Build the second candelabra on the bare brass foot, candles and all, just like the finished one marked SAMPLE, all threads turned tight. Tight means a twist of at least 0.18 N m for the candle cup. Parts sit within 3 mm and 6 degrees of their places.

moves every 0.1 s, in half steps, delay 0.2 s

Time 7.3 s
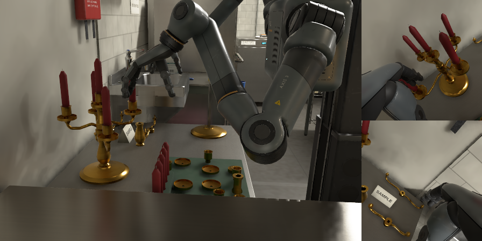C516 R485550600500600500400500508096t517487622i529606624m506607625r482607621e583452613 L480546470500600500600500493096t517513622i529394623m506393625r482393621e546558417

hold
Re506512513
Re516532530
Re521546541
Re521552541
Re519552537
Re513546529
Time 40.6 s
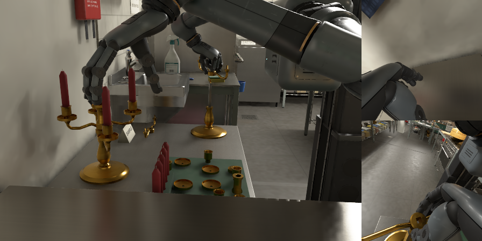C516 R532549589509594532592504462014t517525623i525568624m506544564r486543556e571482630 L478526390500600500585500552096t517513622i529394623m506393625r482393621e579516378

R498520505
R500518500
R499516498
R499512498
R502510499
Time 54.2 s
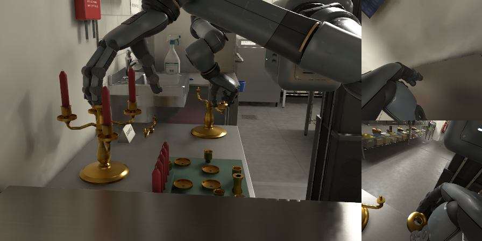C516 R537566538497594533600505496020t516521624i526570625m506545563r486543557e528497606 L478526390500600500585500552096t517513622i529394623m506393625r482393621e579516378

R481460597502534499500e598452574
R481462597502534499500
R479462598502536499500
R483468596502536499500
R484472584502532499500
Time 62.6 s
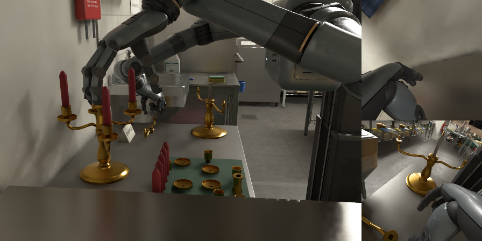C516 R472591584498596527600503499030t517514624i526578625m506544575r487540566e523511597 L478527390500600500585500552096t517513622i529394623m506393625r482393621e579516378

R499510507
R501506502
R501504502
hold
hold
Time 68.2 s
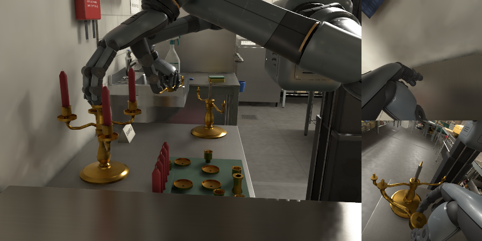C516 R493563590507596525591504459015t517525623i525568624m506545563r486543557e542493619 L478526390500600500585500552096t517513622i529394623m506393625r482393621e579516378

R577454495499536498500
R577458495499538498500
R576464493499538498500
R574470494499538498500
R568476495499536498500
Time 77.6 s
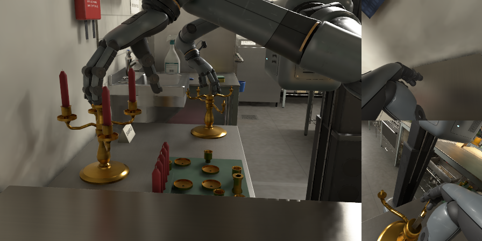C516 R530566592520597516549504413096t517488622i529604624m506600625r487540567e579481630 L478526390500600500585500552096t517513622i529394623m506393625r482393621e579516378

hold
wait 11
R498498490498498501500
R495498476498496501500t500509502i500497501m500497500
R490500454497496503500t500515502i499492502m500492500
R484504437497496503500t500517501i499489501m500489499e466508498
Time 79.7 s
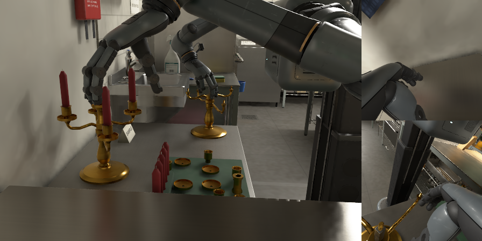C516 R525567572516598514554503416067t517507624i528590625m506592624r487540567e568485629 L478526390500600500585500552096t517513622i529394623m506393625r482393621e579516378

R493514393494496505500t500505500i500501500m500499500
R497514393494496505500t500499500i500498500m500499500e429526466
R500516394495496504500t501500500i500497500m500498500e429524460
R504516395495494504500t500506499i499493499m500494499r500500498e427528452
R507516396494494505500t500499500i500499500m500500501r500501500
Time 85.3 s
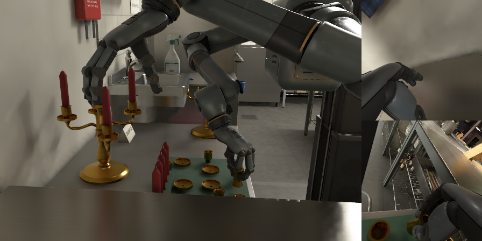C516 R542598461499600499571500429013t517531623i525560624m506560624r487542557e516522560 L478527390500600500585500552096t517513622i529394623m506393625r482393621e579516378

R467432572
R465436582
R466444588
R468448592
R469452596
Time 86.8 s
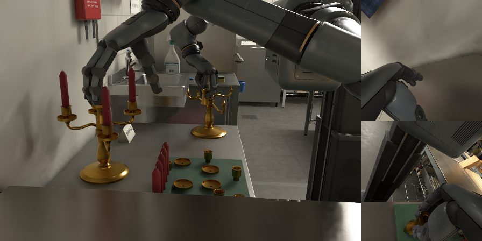C516 R522557536499600498571500429013t517531623i525560624m506560624r487542557e550489623 L478527390500600500585500552096t517513622i529394623m506393625r482393621e579516378

R504468608
R508470609
R510472608
R514474608
R518476606
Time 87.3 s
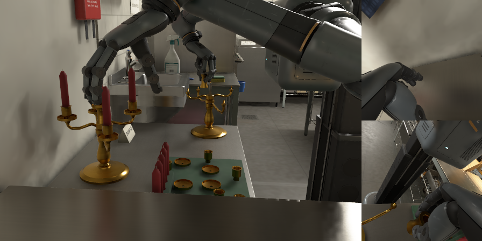C516 R524548565499600498571500429013t517531623i525560625m506560624r487542557e573480630 L478526390500600500585500552096t517513622i529394623m506393625r482393621e579516378

R519480595
R515484577
R513492556
R508498536
R504500518
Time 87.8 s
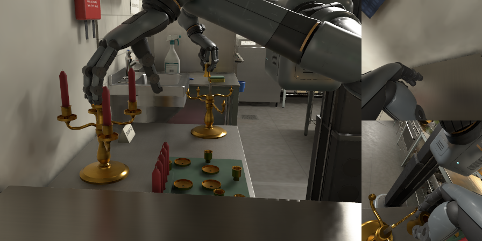C516 R528544588499600498571500430013t517531623i525560625m506560624r487542557e589475629 L478526390500600500585500552096t517513622i529394623m506393625r482393621e579516378

R501502506
R500504500
hold
R500502500
hold
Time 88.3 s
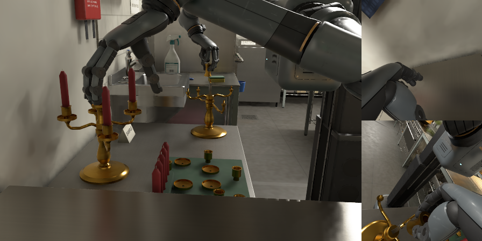C516 R529544590499600499571500430013t517531623i525560625m506560624r487542557e590475628 L478526390500600500585500552096t517513622i529394623m506393625r482393621e579516378

hold
hold
R507500506499500498500
R512504512497500495500
R513516514497500495500
R511528510497500497500
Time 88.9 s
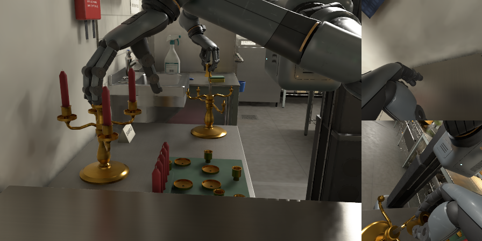C516 R530545591501600498571498430013t517531623i525560625m506560624r487542557e590474628 L478526390500600500585500552096t517513622i529394623m506393625r482393621e579516378

R507528506
R501522502499500498500
R500512500
hold
hold
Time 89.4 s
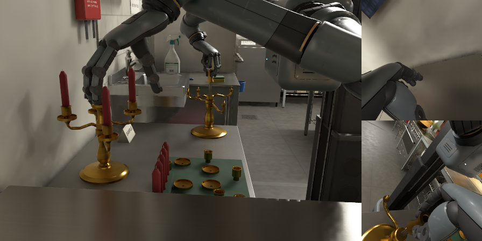C516 R531551593503600496571495430013t517531623i525560625m506560624r487542557e589475629 L478526390500600500585500552096t517513622i529394623m506393625r482393621e579516378

hold
R500502500
R500506500
R500508500501500502500t500513497i499492497m500494498r500501499
R500508500
hold
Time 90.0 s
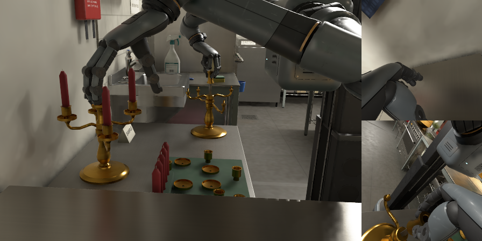C516 R531552593502600497571496430013t517531623i525560624m506560624r486542557e589476629 L478526390500600500585500552096t517513622i529394623m506393625r482393621e579516378

hold
hold
R500508500
R500520500
R500530500
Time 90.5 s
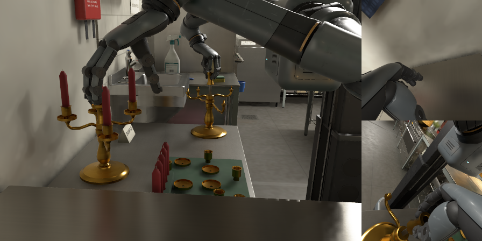C516 R531553593502600497571496430013t516531623i525560624m506561625r486543556e589476629 L478526390500600500585500552096t517513622i529394623m506393625r482393621e579516378

R500534500
R502534499
R502528499t502513496m500493497
R500520500
R500514500t502510497i500495498m500495498
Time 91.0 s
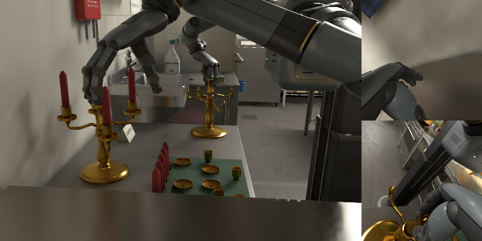C516 R531563593502600497571496430013t516531623i525560624m506561625r486543556e586478630 L478526390500600500585500552096t517513622i529394623m506393625r482393621e579516378

Rt500503499i500498499m500498499
R500502500t499500500i500501500m500501500
Rt499499500i500501500m500502500
Rt500498500i500501500m500502500
Rt500498500i500502500m500502500
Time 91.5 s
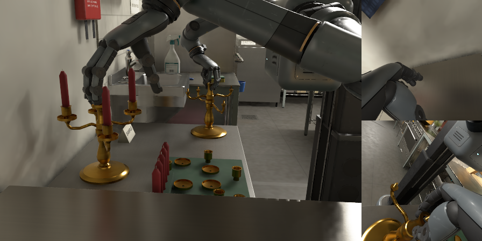C516 R531565593502600497571496430015t516530623i525561624m506562625r486543556e585479630 L478526390500600500585500552096t517513622i529394623m506393625r482393621e579516378

Rt500494500i501506500m500507500r500499502
Rt500490500i501513500m500512500r500499505
Rt501492500i501511500m500510500r500499505
Rr500499505
Rr500499505
Rr500499505
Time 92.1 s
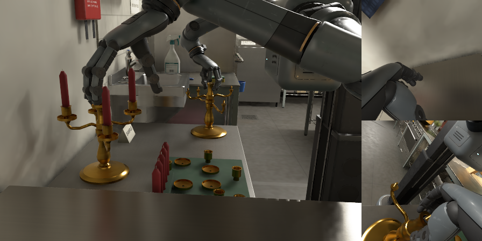C516 R531565593502600497571496430039t517519623i526575624m506575625r487541562e585479630 L478526390500600500585500552096t517513622i529394623m506393625r482393621e579516378

hold
hold
hold
R500488500
R499476498
R498466490
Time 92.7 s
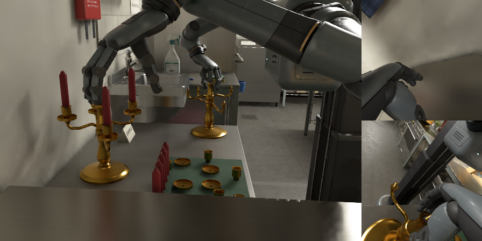C516 R531564593502600497571496430040t517519623i526575624m506575625r487541566e585478630 L478526390500600500585500552096t517513622i529394623m506393625r482393621e579516378

R493468475t500497500i500503500m500503499
R482488447500502500500t500491500i501508500m500509499
R474512420500504500500t500486500i501513500m500513500
R469524409t500489500e435528503
R467528405500502500500
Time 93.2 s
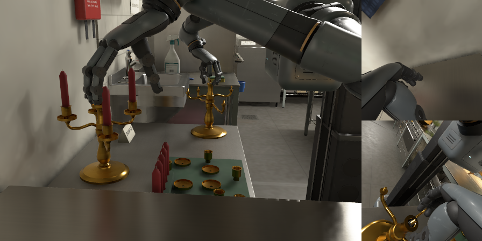C516 R529559584502600497570497429051t517513623i527581624m506581624r487541566e581480630 L478526390500600500585500552096t517513622i529394623m506393625r482393621e579516378

R470530406501502502500
R472532405
R472532405499504503500
R470534406
R471536408499502503500e421538468
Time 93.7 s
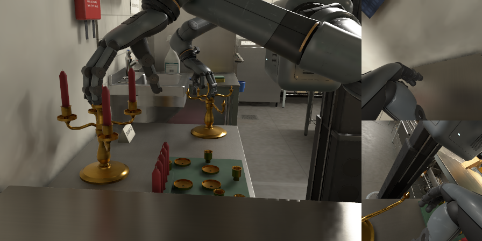C516 R520567559502600498569497428067t517505623i527589624m506588625r487541566e560490628 L478526390500600500585500552096t517513622i529394623m506393625r482393621e579516378

R471538408501502502500
R471538408501502502500
R471540408499504503500
R471544412e434538442
R473548413499502503500
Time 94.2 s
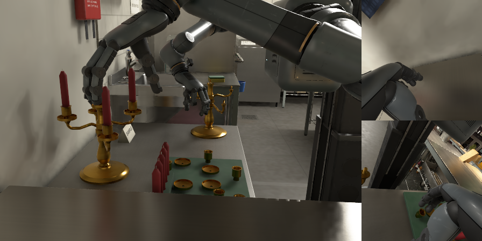C516 R513576536502600499567498426067t517505623i527589624m506589625r487541566e542500619 L478526390500600500585500552096t517513622i529394623m506393625r482393621e579516378

R472550416502502504500
R475552421
R480554437499502503500
R485552454499504503500
R490542474
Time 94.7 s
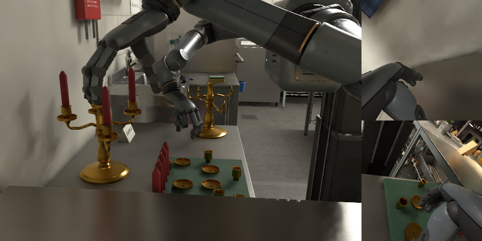C516 R505590511501600500566499425067t517505623i527589624m506589625r487541566e525513599 L478527390500600500585500552096t517513622i529394623m506393625r482393621e579517378

R496530491
R499516498
hold
hold
hold
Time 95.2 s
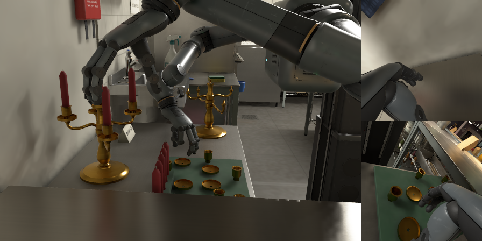C516 R503598506500600499565500424067t517505623i527589624m506589625r487541566e523518595 L478526390500600500585500552096t517513622i529394623m506393625r482393621e579517378

R500508500e498496496
R498518501
R498528501
R500538500501500502500
R500536500
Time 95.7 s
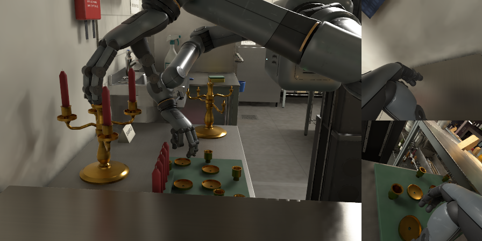C516 R503601506500600499565500424067t517505623i527589624m506589625r487541566e523518594 L478526390500600500585500552096t517513622i529394623m506393625r482393621e579516378

R500530500t500502500i500499500m500499500
R502522499
R501516502
hold
R500502500
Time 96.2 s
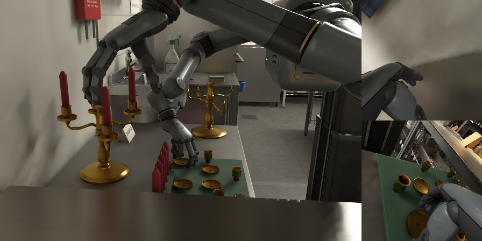C516 R503609506499600500564500424065t517506623i527588624m506588625r487541566e524523592 L478526390500600500585500552096t517513622i529394623m506393625r482393621e579516378

Rt500503500i500496500m500497500
Rt500509500i499491500m500492500
Rt500502500i500498500m500499500
Rt500506500i500497500m500497500r500500499
Rt500509499i500496500m500495499r500500497
Rt501511499i500494500
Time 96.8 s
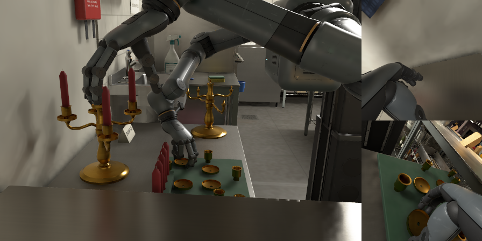C516 R503609506499600500565500424055t517511623i527583624m506584624r487541566e524523592 L478526390500600500585500552096t517513622i529394623m506393625r482393621e579516378

Rt501510499i500494500m500494499r500500497
Ri499493500r500500497
Rr500500497
Rr500500497
Rr500500497
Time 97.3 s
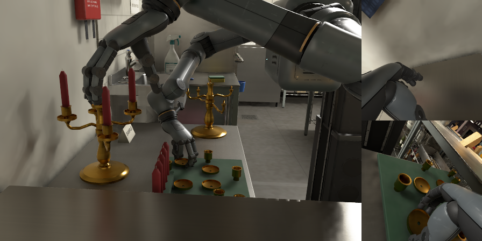C516 R503609506499600500565500424050t517514623i527581625m506581624r487541561e524523592 L478526390500600500585500552096t517513622i529394623m506393625r482393621e579516378

hold
Rt501510499r500501498
R500498500
R500490500
R501478502r500501499
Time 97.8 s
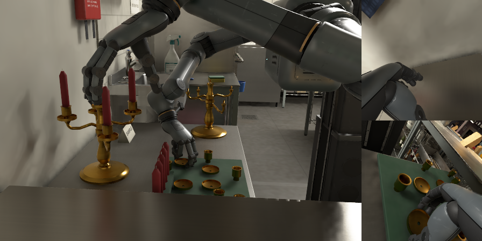C516 R503609506499600500564500424050t517514623i527581625m506581624r487541558e524523592 L478526390500600500585500552096t517513622i529394623m506393625r482393621e579516378

R502462504
R502448508e499468518
R507434519e504458529
R511424533499500498500e512452541
R517422547
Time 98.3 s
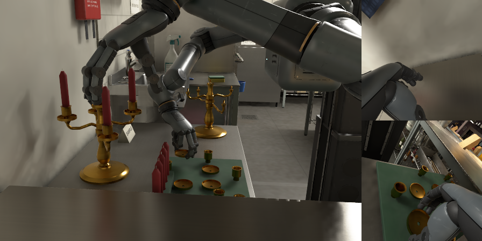C516 R504598508498600500565501424050t517514623i527580625m506581624r486542557e524516597 L478526390500600500585500552096t517513622i529394623m506393625r482393621e579516378

R520420561
R524426571
R525430574
R525434579
R527438582e566446553
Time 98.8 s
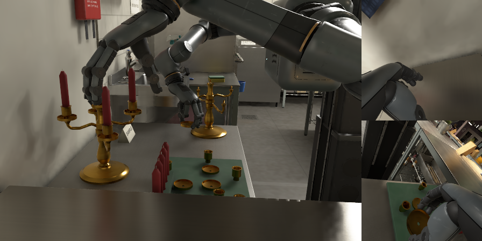C516 R509579522499600499565500424050t517514623i527580625m506581624r486542557e532505610 L478526390500600500585500552096t517513622i529394623m506393625r482393621e579516378

R528442584
R526444585
R529448586
R528448589
R528450590
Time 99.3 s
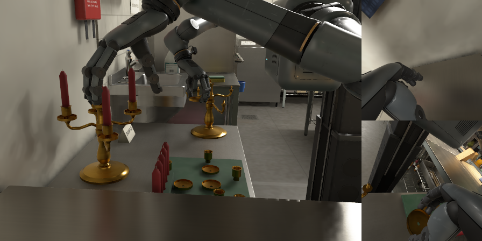C516 R517561547498600499565500424050t517514623i527580625m506581624r486542557e556489626 L478526390500600500585500552096t517513622i529394623m506393625r482393621e579516378

R528454590
R528456590
R528456590
R529456592
R528460590
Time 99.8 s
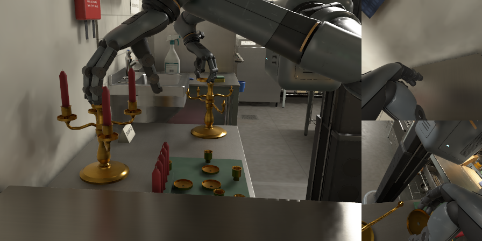C516 R525548571498600499565500424050t517514623i527580625m506581624r486542557e580478630 L478526390500600500585500552096t517513622i529394623m506393625r482393621e579516378

R526468580
R519476566
R514486549
R508494532
R505500515
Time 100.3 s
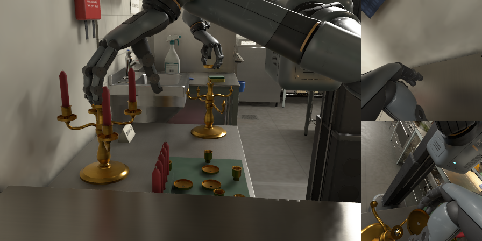C516 R531540591498600499565500424050t517514623i527580625m506581624r486542557e595472627 L478526390500600500585500552096t517513622i529394623m506393625r482393621e579516378

R502502504
R500504500
hold
R500502500
R500502500
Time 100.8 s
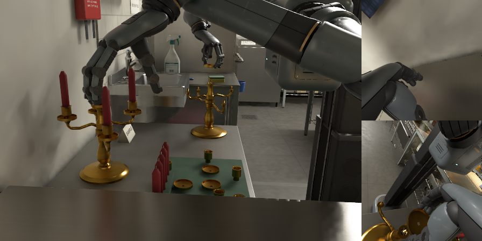C516 R532541593499600499565500424050t517514623i527580625m506581624r486542557e596472627 L478526390500600500585500552096t517513622i529394623m506393625r482393621e579516378

hold
hold
hold
R498510501501500497500
R498522501503500497500
R498536501503500497500
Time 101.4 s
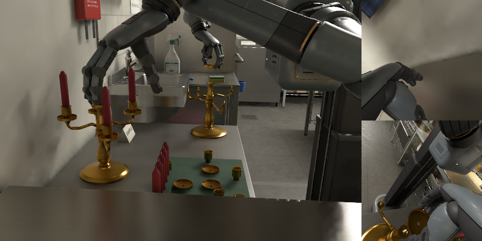C516 R532541593499600499565500424050t517514623i527580625m506581624r486542557e596472627 L478526390500600500585500552096t517513622i529394623m506393625r482393621e579516378

R500544500
R500538500502500499500
R500528500
R502514499
hold
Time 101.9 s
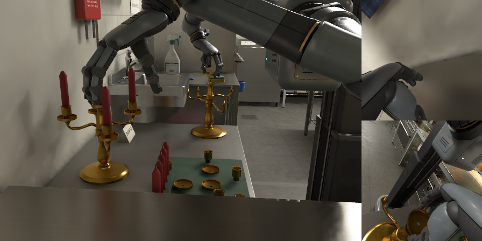C516 R531550593502600501565500424050t517514623i527580625m506581624r486542557e591474628 L478526390500600500585500552096t517513622i529394623m506393625r482393621e579516378

hold
R500502500
R498508501
R498510501
R500508500
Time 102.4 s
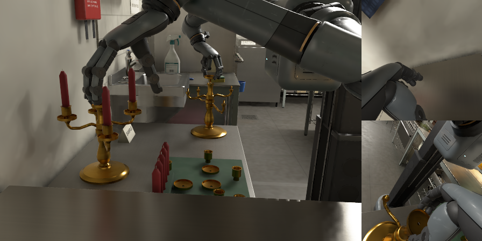C516 R531553593502600501565500424050t517514623i527580625m506581624r486542557e591475628 L478526390500600500585500552096t517513622i529394623m506393625r482393621e579516378

hold
R500502500
hold
hold
R500506500
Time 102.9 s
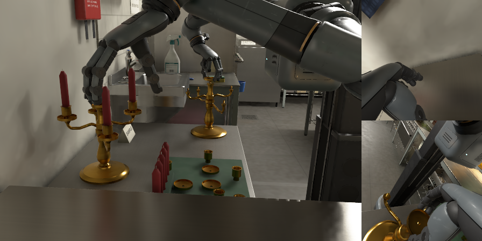C516 R531554593502600501565500424050t517514623i527580625m506581624r486542557e590475629 L478526390500600500585500552096t517513622i529394623m506393625r482393621e579516378

R500512500
R500512500
R500510500t500508499i500496499m500497500
Rt500503500i500499500m500499500
Rt500499500i500501500m500501500
Rt500499500i500501500m500501500
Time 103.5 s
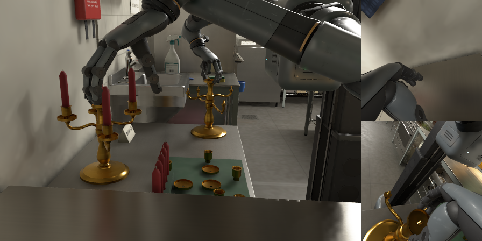C516 R531557593502600501565500424050t517514623i527581625m506581624r486542557e589476629 L478526390500600500585500552096t517513622i529394623m506393625r482393621e579516378

Rt500498500i500502500m500502500
Rt500498500i500502500m500503500
Rt500494500i500505500m500505500r500499502
Ri500504500m500503500r500499505
Rr500498506
Rt500499500r500499506
Rr500499505
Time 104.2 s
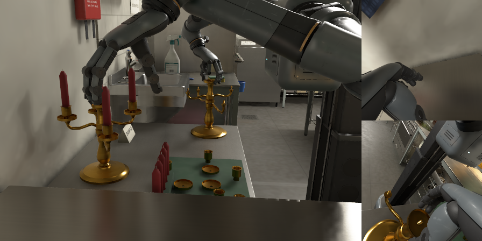C516 R531557593502600501565500424063t517507623i527587625m506587624r487541560e589476629 L478526390500600500585500552096t517513622i529394623m506393625r482393621e579516378

hold
hold
R500496500 L500496500
R500486500e503488501 L500484500e502486499
R500470500e503470501 L500468500e502470499
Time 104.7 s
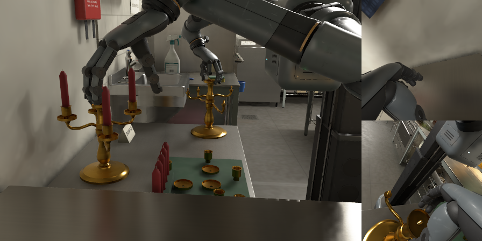C516 R531557593502600501565500424063t516507623i527587625m506587624r487540566e589476629 L478526390500600500585500552096t517513622i529394623m506393625r482393621e579516378

R500456500e502458499 L500456500e500458500
R502450499e504456498 L502450499e497456499
R502456499e504460498 L502456499e500460500
R500460500e503462501 L500460500e500462500
R500464500e500462500 L498464501e500462500
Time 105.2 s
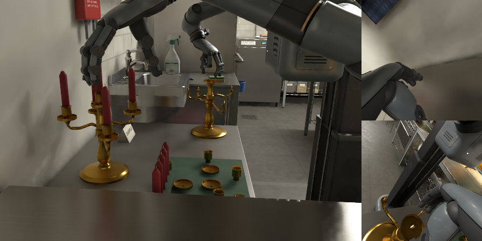C516 R531547593501600501565500424063t516507623i527587625m506587624r487540566e590466629 L478516390500600500585500552096t517513622i529394623m506393625r482393621e578506378

R498462501e500462500 L498462501e500462500
R500466500e500464500 L500464500e502464499
R500464500e500464500 L502464499e503466501
R502466499e500464500 L502466499e503466501
R500472500e496466502 L500472500e504468500
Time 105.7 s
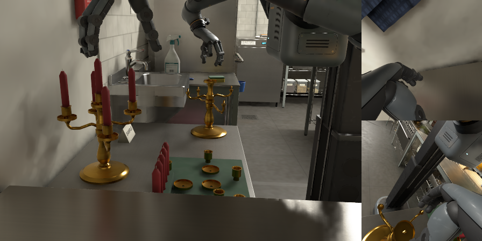C516 R531537593502600501565500424063t516507623i527587625m506587624r487540566e590456629 L478506390500600500585500552096t517513622i529394623m506393625r482393621e578496378

R500488500e496478502 Le504480500
hold
hold
hold
hold
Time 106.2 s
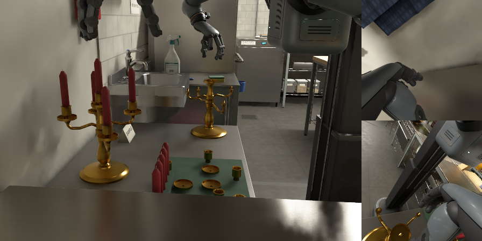C516 R531532593502600501565500424063t516507623i527587625m506587624r487540566e589451629 L478502390500600500585500552096t517513622i529394623m506393625r482393621e579491378

R499500489500494500500
R499506474500486500500t500504500i500497500m500497500
R497516455500482500500t500509500i499492500m500492500
R494524439499480503500t500502500i500499500m500499500
R493534422499478503500t501506500i500497500m500497500r500500499
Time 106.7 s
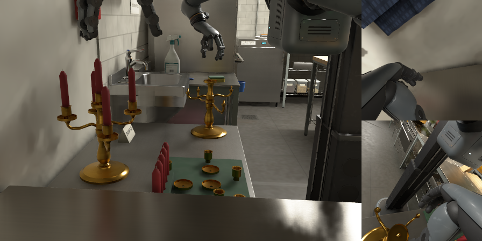C516 R531533590502600501568500427062t517507623i527586625m506586624r487540566e587452629 L478501390500600500585500552096t517513622i529394623m506393625r482393621e579491378

R493544409498478501500t500503500i500496500m500496500r500500501e422538503
R495550403498476501500t500504500e410544495
R494550406498476501500t500503500i500495500m500495500e406550486
R494552406498478501500t500504500i500498500m500498500r500500499
R493554404499478503500t500501500i500498500m500498500r500501500
